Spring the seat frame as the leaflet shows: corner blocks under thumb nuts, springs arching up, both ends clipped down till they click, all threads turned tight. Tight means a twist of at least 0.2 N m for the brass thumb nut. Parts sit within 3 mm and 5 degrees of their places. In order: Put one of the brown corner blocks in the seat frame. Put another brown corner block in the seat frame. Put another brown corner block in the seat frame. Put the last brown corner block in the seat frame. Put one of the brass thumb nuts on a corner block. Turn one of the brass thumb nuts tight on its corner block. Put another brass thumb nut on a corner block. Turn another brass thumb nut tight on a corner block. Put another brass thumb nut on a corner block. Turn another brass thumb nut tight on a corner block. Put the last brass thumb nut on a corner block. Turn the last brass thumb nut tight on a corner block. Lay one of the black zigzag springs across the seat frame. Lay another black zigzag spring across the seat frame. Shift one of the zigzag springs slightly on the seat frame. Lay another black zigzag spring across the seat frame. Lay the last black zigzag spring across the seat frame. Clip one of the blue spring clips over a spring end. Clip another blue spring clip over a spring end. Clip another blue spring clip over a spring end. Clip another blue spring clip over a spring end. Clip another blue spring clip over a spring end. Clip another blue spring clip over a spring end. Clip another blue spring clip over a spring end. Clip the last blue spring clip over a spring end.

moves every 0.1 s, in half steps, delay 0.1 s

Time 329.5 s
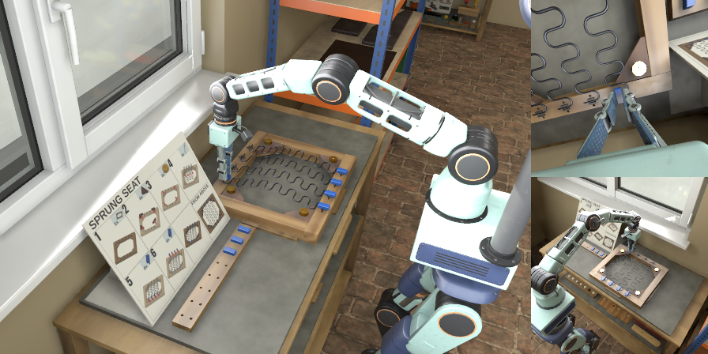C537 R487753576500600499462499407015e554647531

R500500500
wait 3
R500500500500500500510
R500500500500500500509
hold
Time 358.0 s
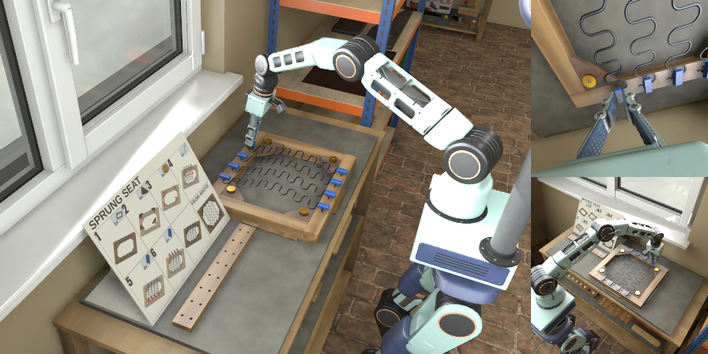C537 R506750620484599506462499408015e569644554

R500512500
R500512500
R500510500
R500510500
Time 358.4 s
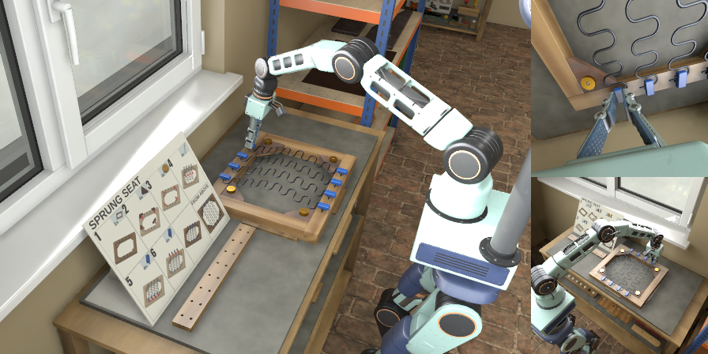C537 R506752620484599506462499408015e568645555

R500514500
R500520500
R500524500
R500528500
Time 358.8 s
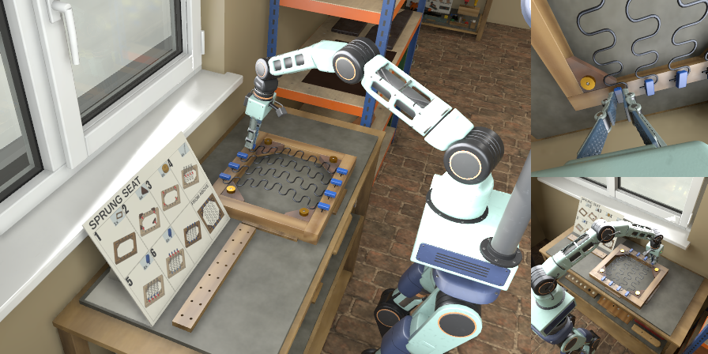C537 R506752620483598506462500408015e568645555

R498528500
hold
R497504503
R498504501
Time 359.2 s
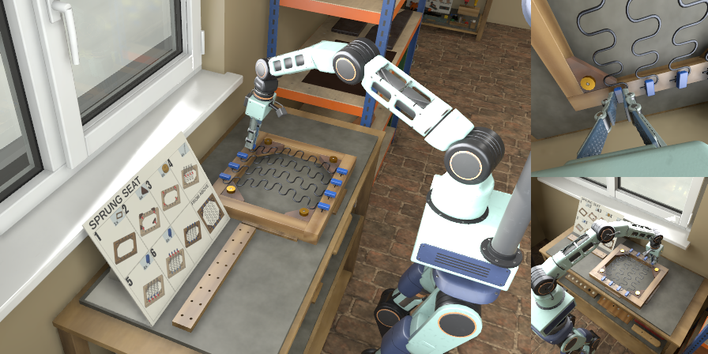C537 R506752620484598506462500408015e568646555

hold
hold
hold
hold
R500502500
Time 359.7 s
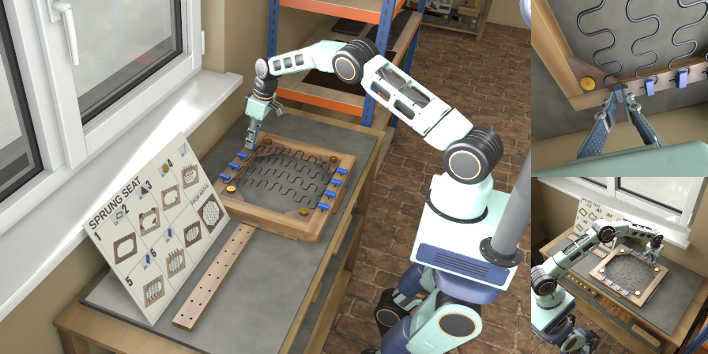C537 R506752620484598506462499408015e568645555

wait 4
R500500500
hold
hold
hold
R500500500500500500510
R500500500500500500509
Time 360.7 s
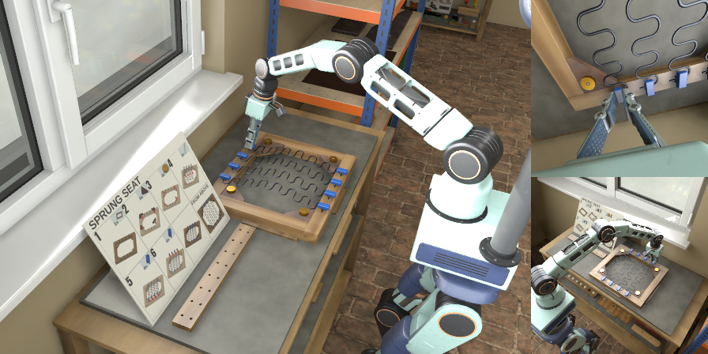C537 R506752620484598506462499408015e568645555

hold
hold
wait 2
R502490499
R507478496
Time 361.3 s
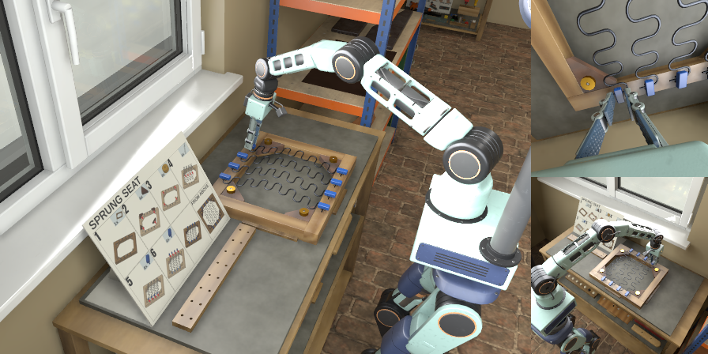C537 R506752620484598506462499408024e568645555

R530464487
R555454477
R570444468499500498500
R575442463499500496540
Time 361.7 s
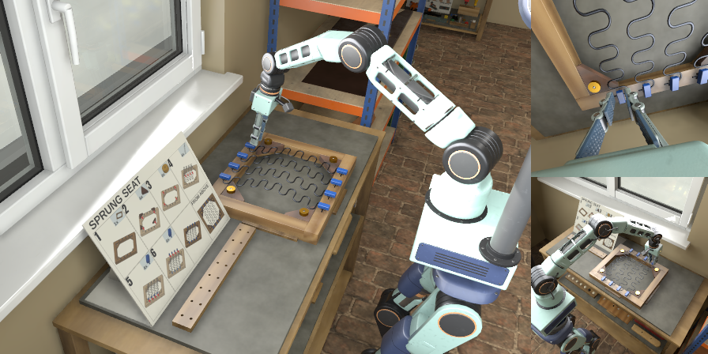C537 R512745617483598506462500408024e572634552

R573442455498500493540
R569442447494500490540
R562442442493500488540
R557444438494500484540
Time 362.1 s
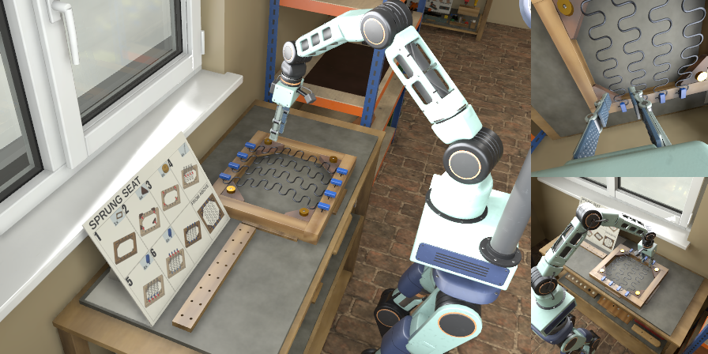C537 R528732608487599505462500408048e581616544

R551450437492500482528
R543462443492500483500
R530486462495500488500
R518502480
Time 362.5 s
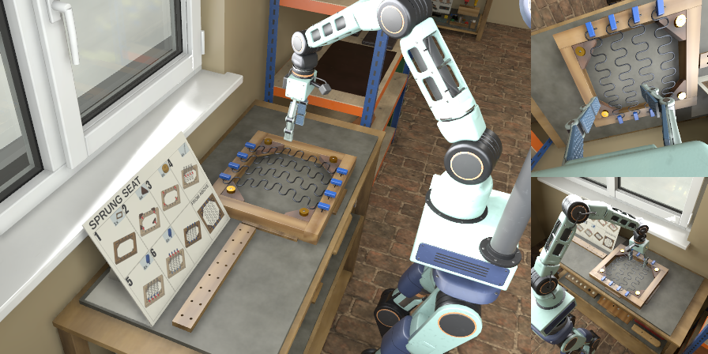C537 R539721595497600501462500408090e587606534

R506506493
R500504498499500498500
hold
hold
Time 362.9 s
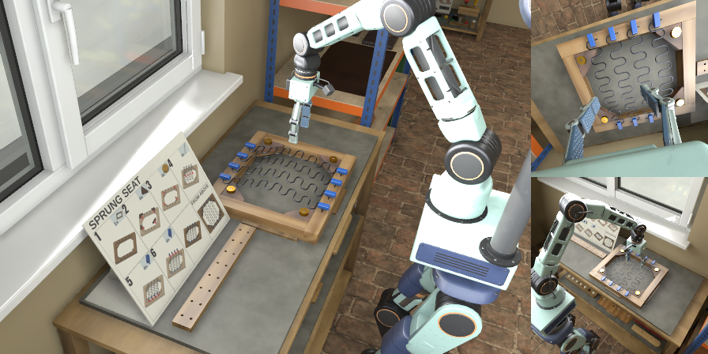C537 R542722592500600500462500408090e587605532

hold
hold
hold
hold
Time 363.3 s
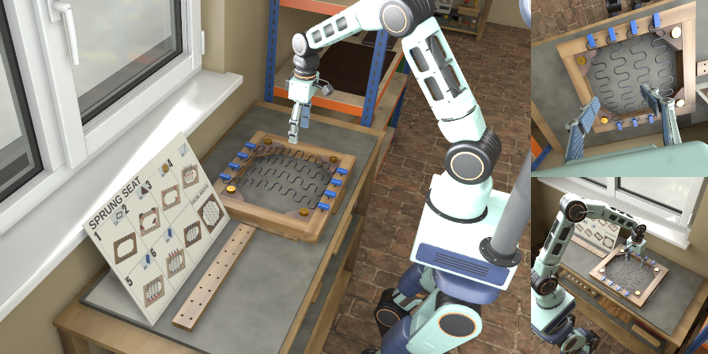C537 R542722592500600500462500408090e587605532

hold
hold
hold
hold
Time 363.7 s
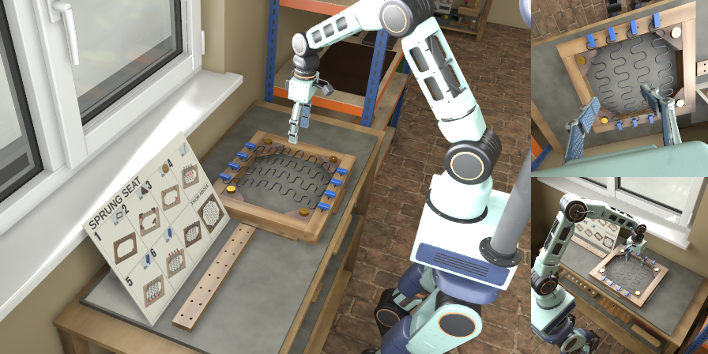C537 R542722592500600500462500408090e587605532

done
